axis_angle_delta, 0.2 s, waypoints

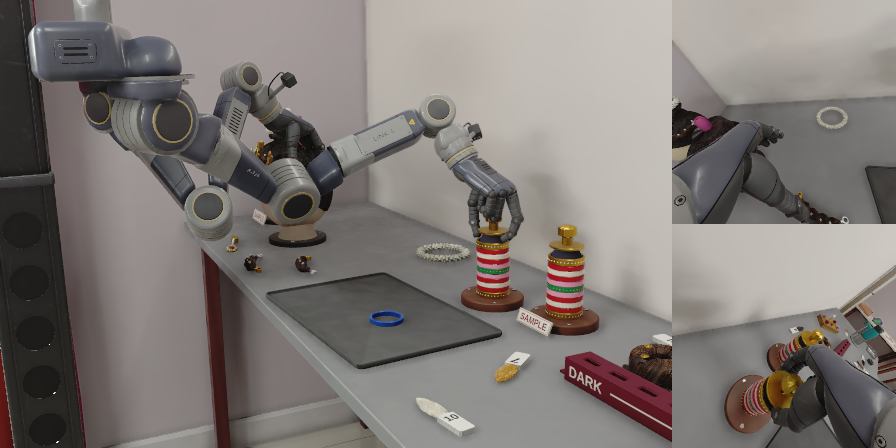R 661 -274 894, 0 0 -100, 45 -89 0, 40, tips 10 17 124, 25 72 125, 6 72 125, -10 43 56, -22 42 51. L 474 140 982, 16 -30 -94, -88 -48 0, 96, tips 15 12 123, 21 -106 124, 4 -106 125, -13 -107 122, -28 -104 102. Base. Camera -120 -1322 1209, 40 89 -22, 91 -41 -3

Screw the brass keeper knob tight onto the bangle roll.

right position: 0.1 -0.1 0.3; rotation: 0.00 0.00 -1.00 15.0; gripper: 2.5; thumb: 1.1 2.4 -0.5; index: -0.2 -1.2 -0.3; middle: 0.0 -1.1 -0.3; ring: 0.0 0.0 0.0; little: 0.0 0.0 0.0
left position: 0.0 0.0 0.0
base: 0.0 0.0 0.0
